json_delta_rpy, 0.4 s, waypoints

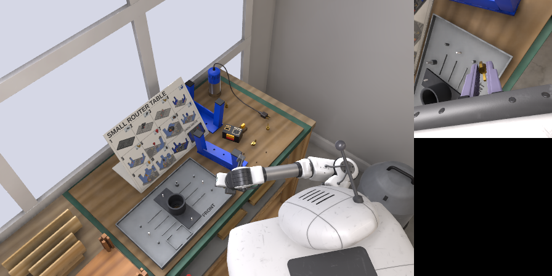R 610 135 106, 47 17 -87, -17 -95 -27, 14. Base. Camera -170 291 1392, 62 -8 -78, -17 -98 -4

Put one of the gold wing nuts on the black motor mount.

{"arm": {"position": {"x": -65.0, "y": 114.7, "z": -7.7}, "rotation": {"roll": -6.8, "pitch": 20.4, "yaw": 12.7}, "grip": 0.00}, "base": {"forward": 0.0, "left": 0.1, "turn_left": 0.0}}
